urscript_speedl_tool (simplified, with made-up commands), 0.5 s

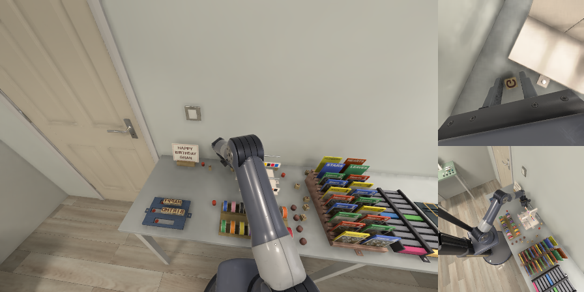R 92 704 613, 40 91 11, 55 -14 -82, 36. Base. Camera 730, 0 65 76, 100 0 0

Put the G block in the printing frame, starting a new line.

speedl(in_tool([0.002, -0.001, 0.001, 0.00, 0.00, 0.00]), a=5)
rq_move(255)
set_base([0.000, 0.000, 0.000])
